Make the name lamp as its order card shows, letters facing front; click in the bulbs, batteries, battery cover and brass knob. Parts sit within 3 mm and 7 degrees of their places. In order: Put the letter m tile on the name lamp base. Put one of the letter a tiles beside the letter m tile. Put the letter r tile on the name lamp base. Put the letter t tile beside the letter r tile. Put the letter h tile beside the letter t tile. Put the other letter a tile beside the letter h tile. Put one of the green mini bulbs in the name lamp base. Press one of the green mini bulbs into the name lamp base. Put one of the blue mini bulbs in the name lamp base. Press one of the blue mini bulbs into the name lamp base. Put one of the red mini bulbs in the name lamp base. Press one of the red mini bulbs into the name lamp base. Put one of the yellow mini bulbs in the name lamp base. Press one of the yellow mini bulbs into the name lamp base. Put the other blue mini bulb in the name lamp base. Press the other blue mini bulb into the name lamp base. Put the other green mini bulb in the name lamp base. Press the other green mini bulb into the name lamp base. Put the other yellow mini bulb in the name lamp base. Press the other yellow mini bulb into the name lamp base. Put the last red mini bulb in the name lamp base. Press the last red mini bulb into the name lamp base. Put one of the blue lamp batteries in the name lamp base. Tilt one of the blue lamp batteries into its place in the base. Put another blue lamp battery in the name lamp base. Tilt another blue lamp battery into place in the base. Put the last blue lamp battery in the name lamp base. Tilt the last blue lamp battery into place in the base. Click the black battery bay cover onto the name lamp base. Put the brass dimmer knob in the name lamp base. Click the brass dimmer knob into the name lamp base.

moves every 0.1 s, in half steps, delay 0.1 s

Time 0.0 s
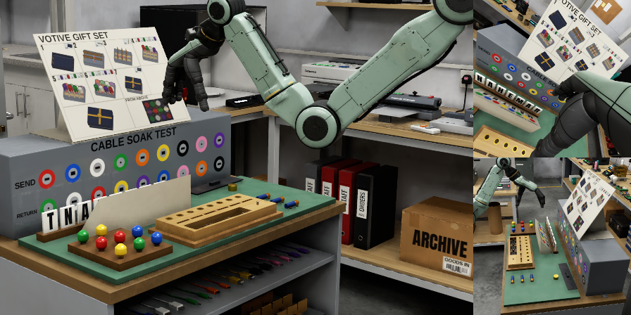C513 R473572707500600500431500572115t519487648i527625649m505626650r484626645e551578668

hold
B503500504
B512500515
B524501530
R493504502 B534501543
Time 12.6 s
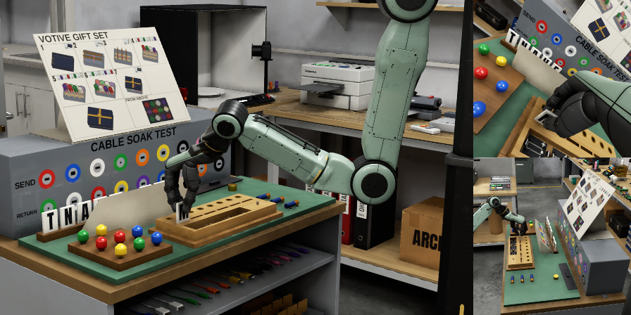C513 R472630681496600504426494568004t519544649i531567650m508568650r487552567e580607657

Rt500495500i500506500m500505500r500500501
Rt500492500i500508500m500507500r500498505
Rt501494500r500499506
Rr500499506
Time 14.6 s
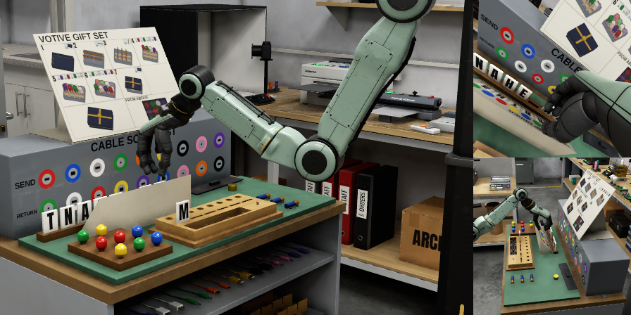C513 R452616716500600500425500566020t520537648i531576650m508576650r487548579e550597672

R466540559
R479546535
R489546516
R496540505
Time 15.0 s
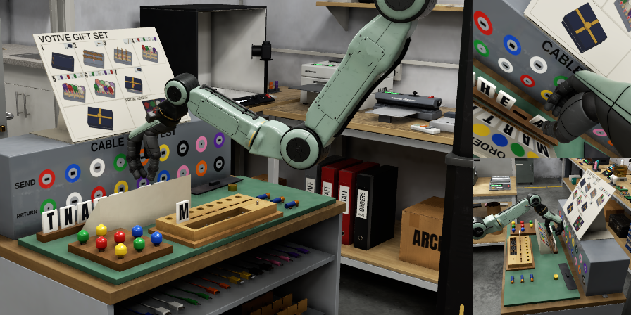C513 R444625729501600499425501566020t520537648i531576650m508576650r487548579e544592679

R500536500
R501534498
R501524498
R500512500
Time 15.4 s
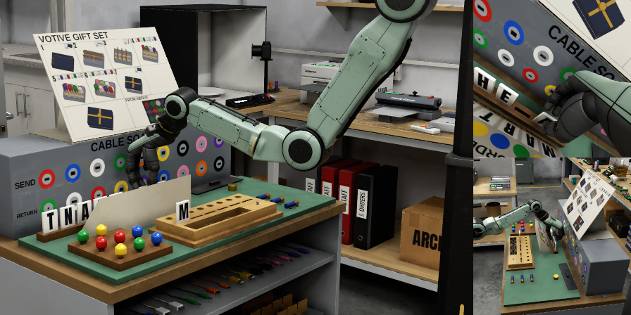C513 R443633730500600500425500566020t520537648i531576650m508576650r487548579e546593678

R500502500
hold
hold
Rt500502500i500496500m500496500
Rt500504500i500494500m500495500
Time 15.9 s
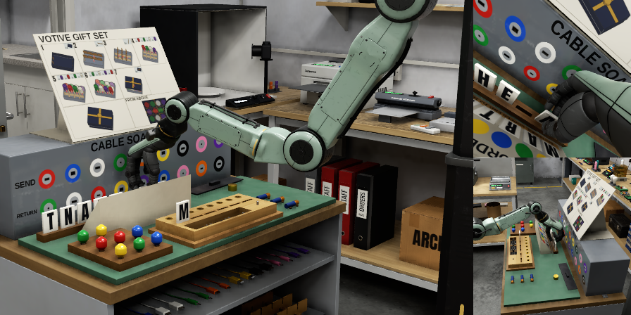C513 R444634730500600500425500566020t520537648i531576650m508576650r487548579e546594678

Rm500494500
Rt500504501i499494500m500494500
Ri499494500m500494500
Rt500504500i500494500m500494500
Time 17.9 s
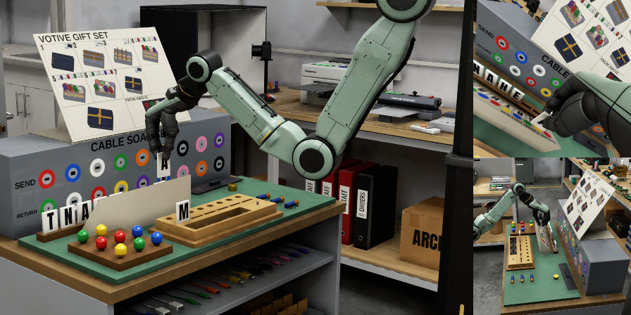C513 R459604713498600501425498566001t520544649i531564650m508564650r487550568e551597672

R553434441
R551436440501500498500
R548452445
R542474452
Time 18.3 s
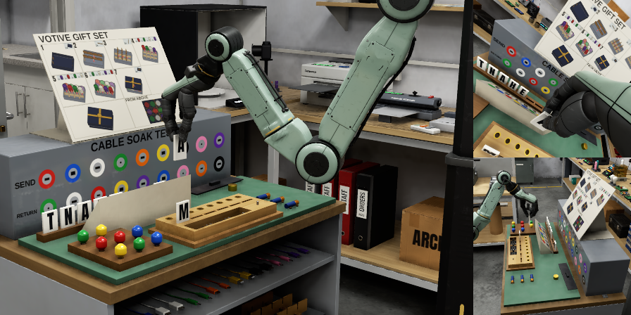C513 R470590701497600502425497566001t520544649i531564650m509564650r487552568e552598668

R535504460
R529536467
R522564475500500500500
R516586482
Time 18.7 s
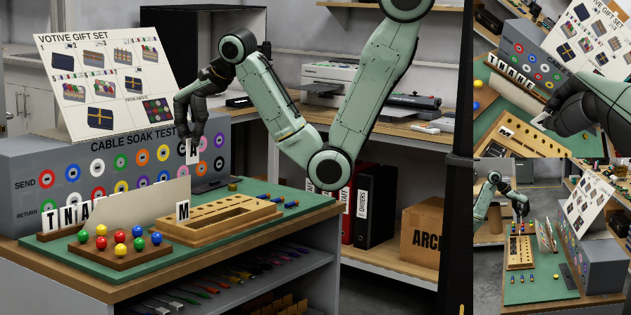C513 R477593692498600502425497566001t520544649i531564650m509564650r487552568e558601664

R512598487
R506596493
R502582499499500502500
R500564500
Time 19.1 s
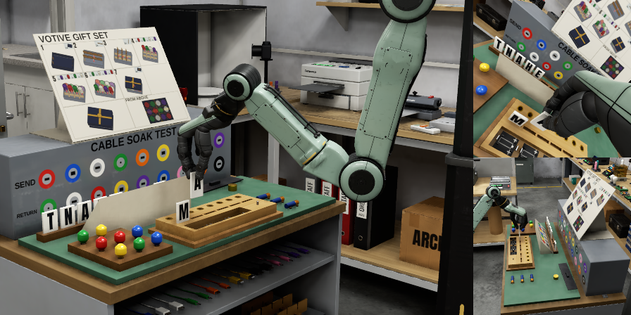C513 R480614690498600502425497566001t520544649i531564650m509564650r487552568e575606660

R500546500
R500538500
R502526501
R500512500
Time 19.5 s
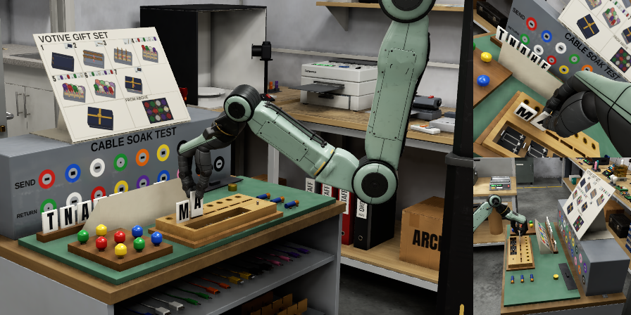C513 R480623690497600502425497566001t520544649i531564650m509564650r487552568e582607658

hold
hold
hold
R499498502498502499500
R498500508497506497500
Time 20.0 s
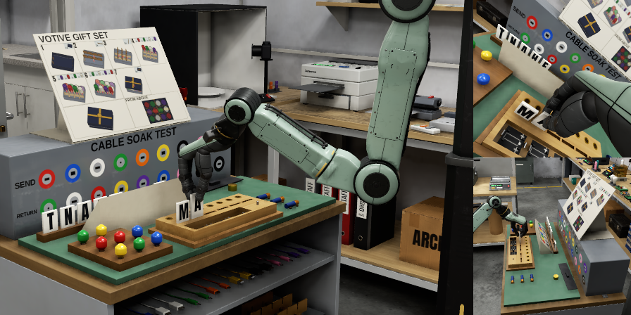C513 R480625690497600502425497566001t520544649i531564650m509564650r487552568e583607658

R497502510495508496500
R497506503
R500510500
R500512500
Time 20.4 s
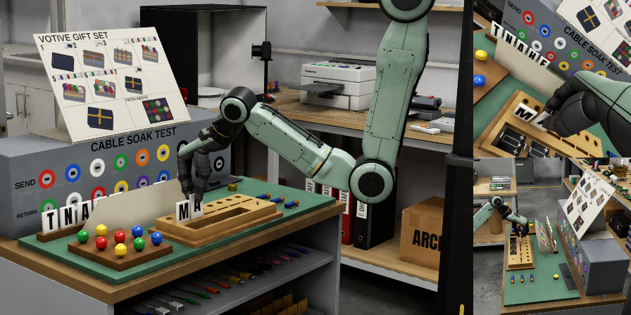C513 R479626691499600499428500569001t520544649i531564650m509564650r487552568e580607659

R500510500
R500510500
R500512500
R500514500
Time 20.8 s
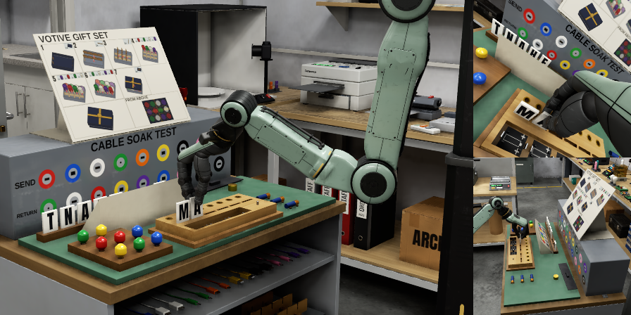C513 R479628691499600499428500569001t520544649i531564650m509564650r487552568e581607659

R500500500
hold
hold
R502500501t503517495m498492496r500500499
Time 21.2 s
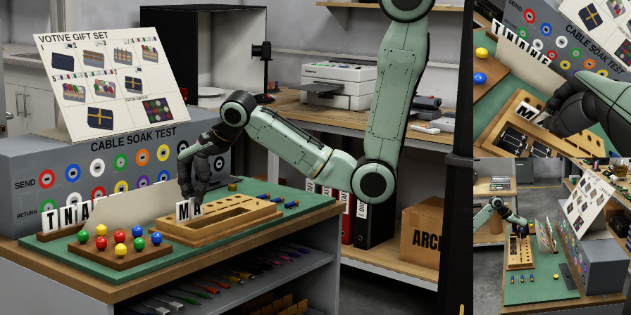C513 R479628691499600499428500569001t520544649i531564650m509564650r487552568e581607659

hold
hold
R499490502
R499482504
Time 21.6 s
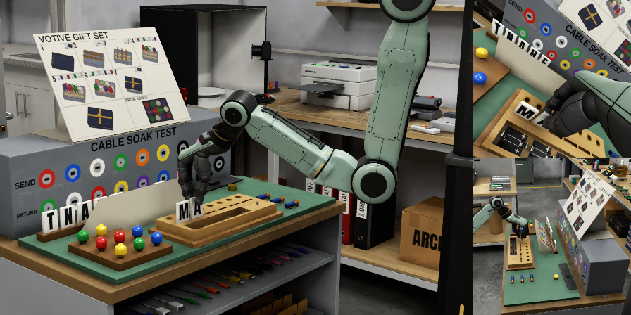C513 R479627691499600499428500569001t520544649i531564650m507565650r487552567e581607659

R499484502
hold
hold
hold
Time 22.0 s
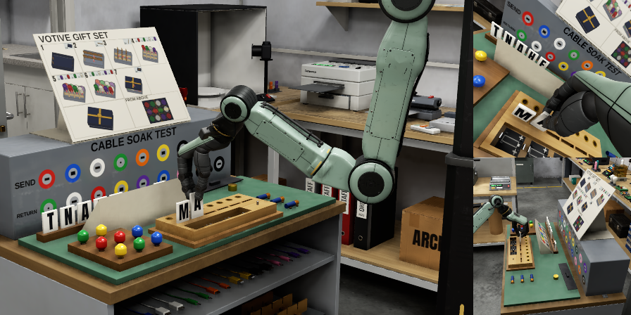C513 R479625691499600499428500569001t520544649i531564650m507564650r487552567e580607659

R500502500502500501500
R500502500506498502500
R500500500510496503500
R500504500
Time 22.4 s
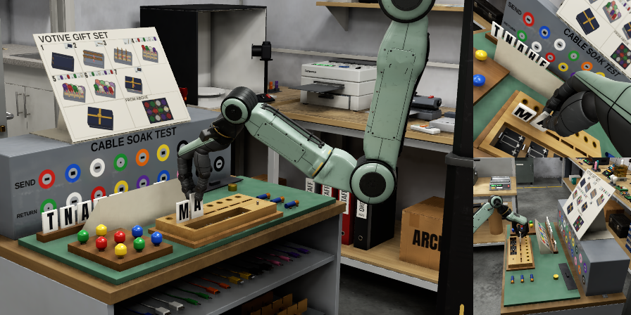C513 R479625691498600502427497568001t520544649i531564650m507565650r487552567e581607659

R500508500
R499512502
R499512502
R500510500
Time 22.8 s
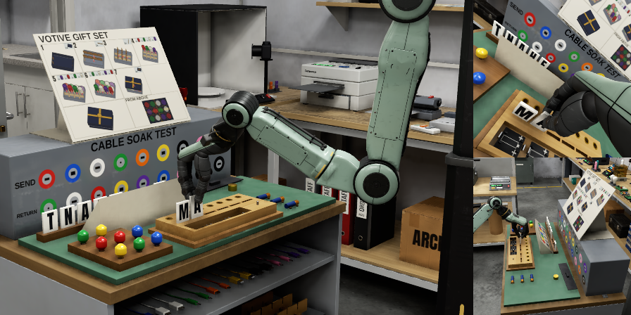C513 R479627691498600504427496568001t520544649i531564650m507565650r487552567e582607658

R500510500
R500512500
R500500500
R501498502
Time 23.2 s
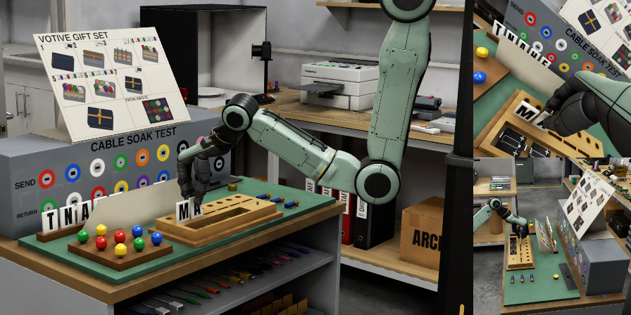C513 R479628691497600504427495568001t520544649i531564650m507565650r487552567e583607658

hold
hold
hold
hold
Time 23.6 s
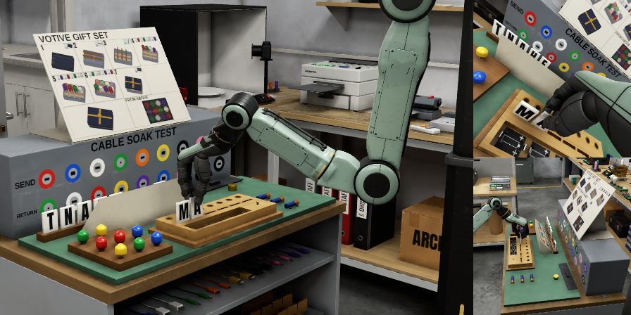C513 R479628691498600504427496568001t520544649i531564650m507565650r487552567e583607658

R502490501t502516494
R502480501
R500484500
hold
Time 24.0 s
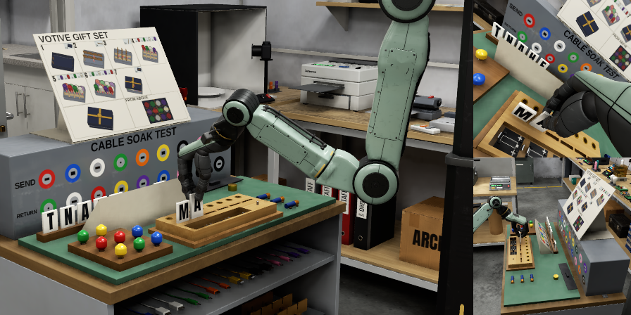C513 R479625691497600504427496568001t520544649i531564650m507565650r487552567e582607658

hold
hold
R500500500504500501500
R501500498508498502500
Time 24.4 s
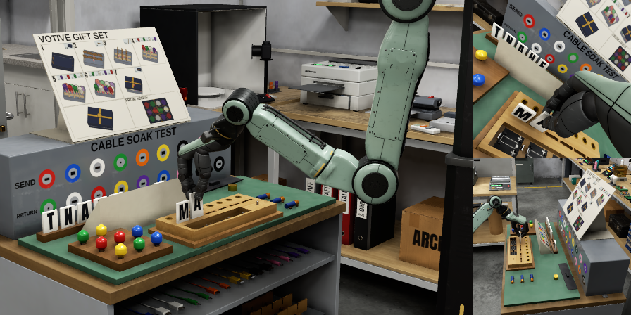C513 R479625691497600504427495568001t520544649i531564650m507565650r487552567e582607658

R503502497508498502500
R502506499
R500510500502500501500
R499512502
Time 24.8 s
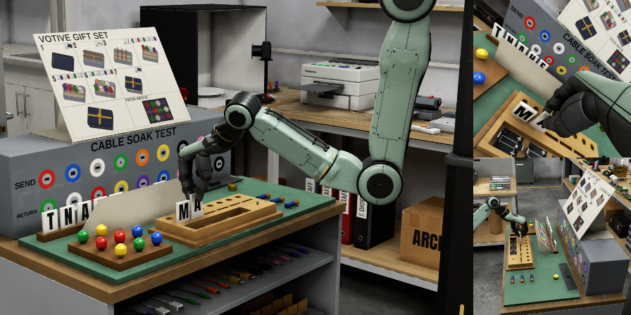C513 R479626691496600508426491567001t520544649i531564650m507565650r487552567e584607658

R499512502
R500512500
R502510501
R502512501
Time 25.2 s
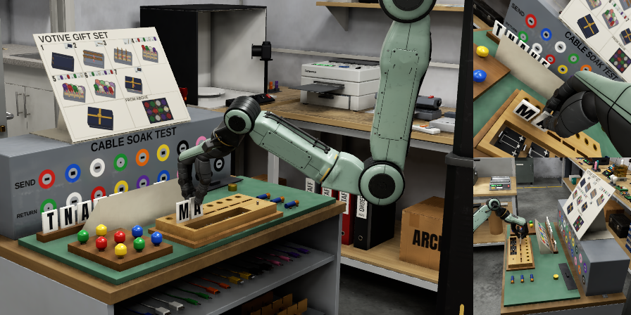C513 R479628691496600508426491567001t520545649i531564650m507565650r487552567e585607658

R499500502
R501498502
hold
hold
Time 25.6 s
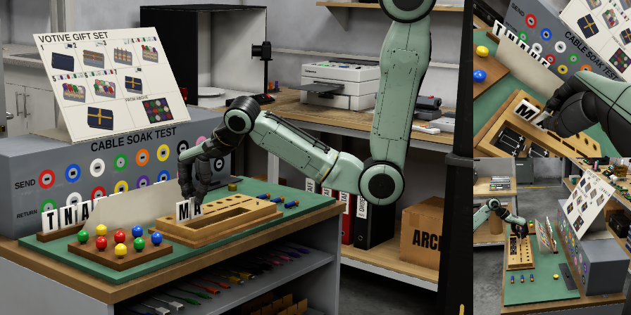C513 R479628691496600508426491567001t520544649i531564650m507565650r487552567e585607658

hold
hold
R501490502
R501480502
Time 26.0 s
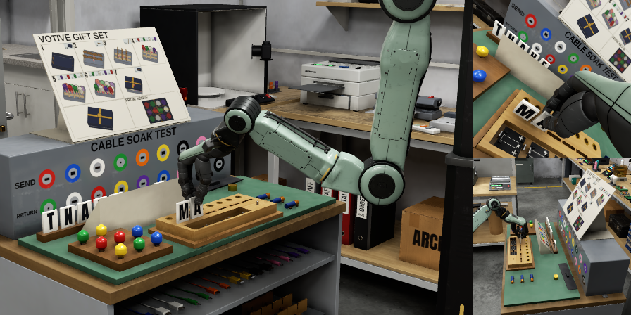C513 R479628691496600508426491567001t520544649i531564650m507565650r487552567e585607658

R499482502
hold
hold
hold
R500500500504500501500
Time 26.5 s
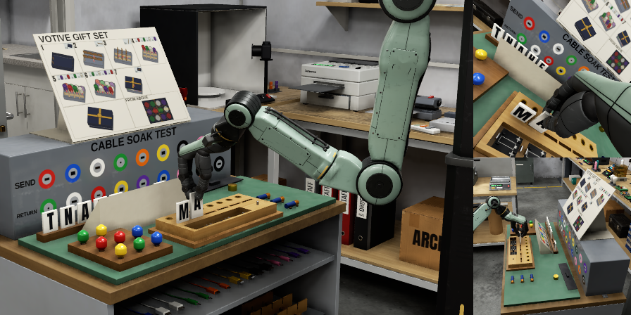C513 R479625691496600508426491567001t520544649i531564650m507565650r487552567e584607658

R501500498508500502500t501515495i498491496m500491495
R501504496508502502500
R501508498
R500510500502500501500
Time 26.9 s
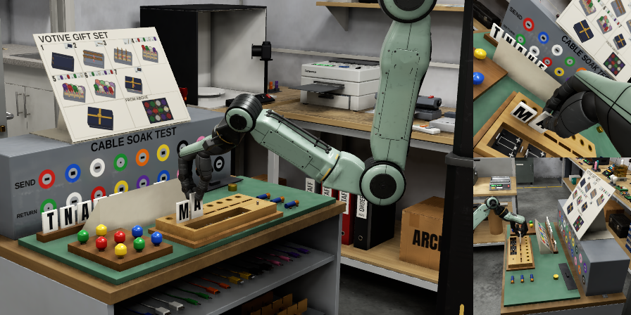C513 R479625691494599512427487567001t520544649i531564650m508565650r487552567e585607657

R499512502
R499512502
R500512500
R500510500
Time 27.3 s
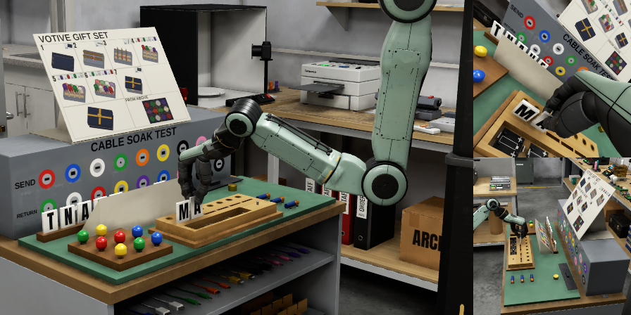C513 R479628691494599513427487567001t520544649i531564650m508565650r487552567e586607657

R501512502
R501512502
R500500500
R499500502
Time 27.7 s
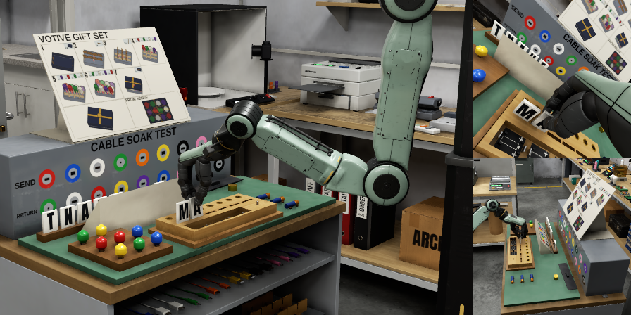C513 R479628691494599513427487567001t520544649i531564650m508565650r487552567e587607657

hold
hold
hold
hold
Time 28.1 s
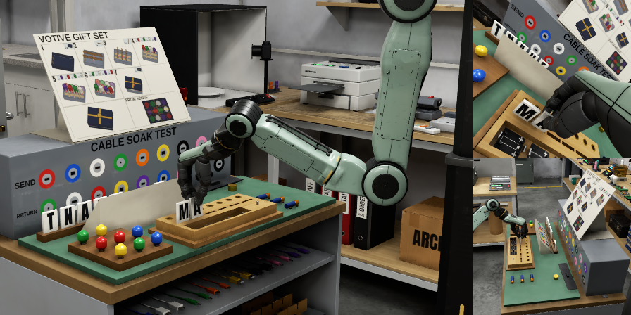C513 R479628691494599513427487567001t520544649i531564650m508565650r487552567e586607657

R503488503
R503476505
R501482504
R501494502
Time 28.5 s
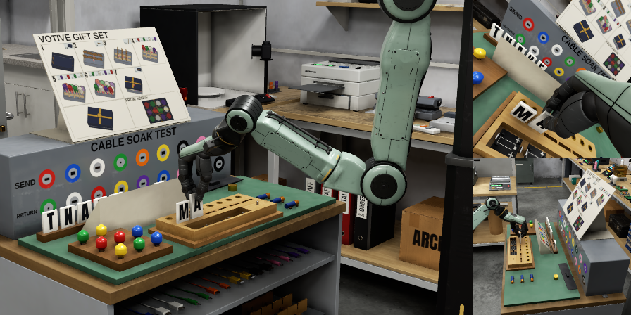C513 R479625691494599513427487567001t520544649i531564650m508565650r487552567e586607657

hold
hold
R500500500502500501500
R502500494510500501500
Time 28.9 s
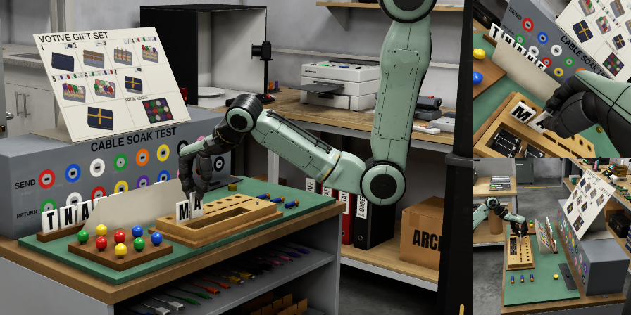C513 R479625691494599513427487567001t520544649i531564650m508565650r487552567e585607657

R503500489516502503500
R503504490512502502500
R501510498
R499512502
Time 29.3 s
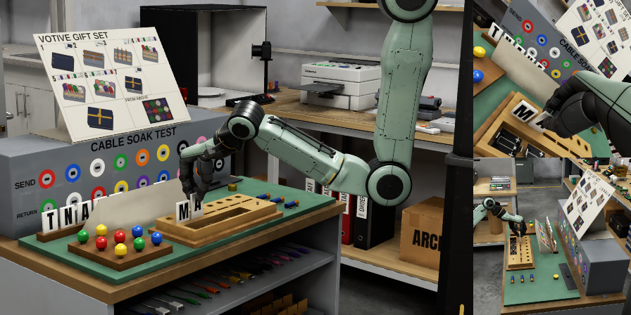C513 R480625690493598521428481566001t520544649i531564650m508565650r487552567e588607657

R499512502
R500512500
R500510500
R502506501
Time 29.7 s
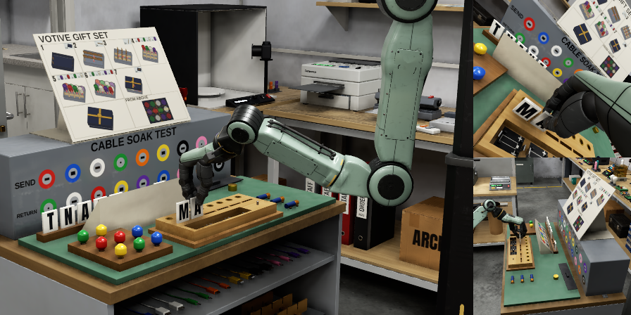C513 R479628690493598521428481566001t520544649i531564650m508565650r487552567e589607657

R501504502
R499504502
hold
R500500500
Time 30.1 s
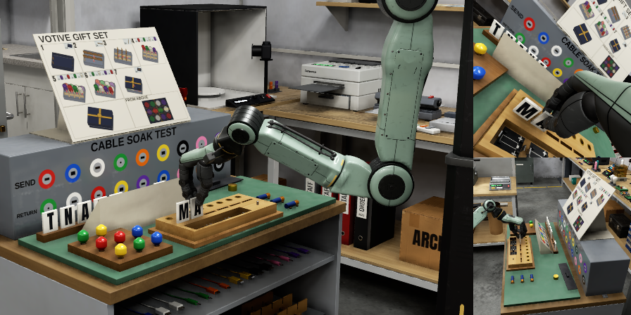C513 R479628690493598521428481566001t520544649i531564650m508565650r487552567e589607657

hold
hold
hold
Rt502513496i498493497
Rt501505499i499497499m500496498
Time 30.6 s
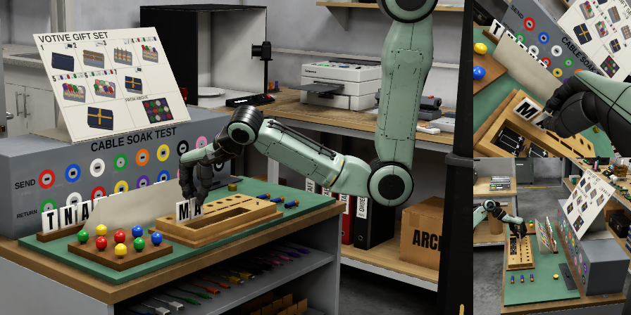C513 R479628690493598521428481566001t520544649i531564650m508565650r487552567e589607657

Rt500499500i500501500m500501500
hold
Ri500501500m500501500
Rt500499500i500501500m500501500
Rt500498500i500502500m500502500
Rt500494500i500507500m500507500r500499502
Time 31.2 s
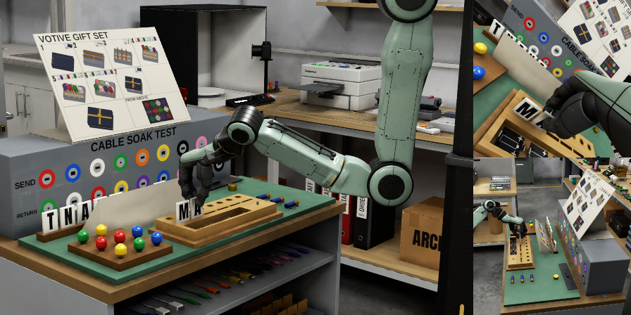C513 R479628690493598521428481566005t520542649i531566650m508567651r487552567e589607657

Rt500493500i500509500m500509500r500498506
Rt500496500r500499506
Rt500499500i500504500m500503499r500499507
Rt500501500r500499506
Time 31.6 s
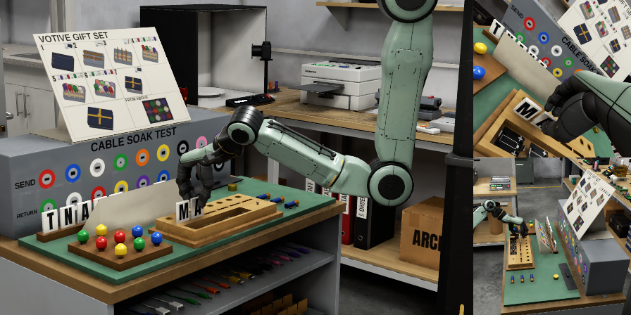C513 R479628690493598521428481566020t519536649i531575650m508576650r487550573e589607657

Rr500499505
R500486500r500499503
R499468502
R498456506r500500501
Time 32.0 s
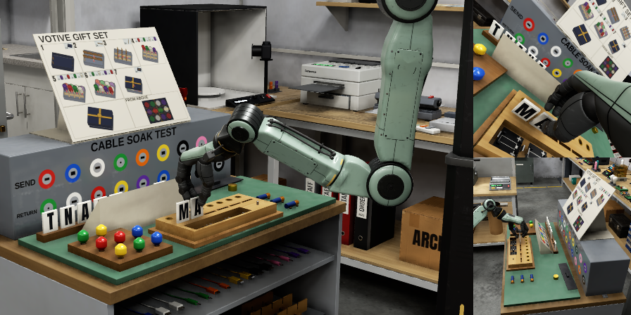C513 R480627690493598521428481566020t519536649i531575650m508576649r487549579e588607657

R494452513498500499500
R482456532494500498500
R469466553492498498500
R459478575493498496500
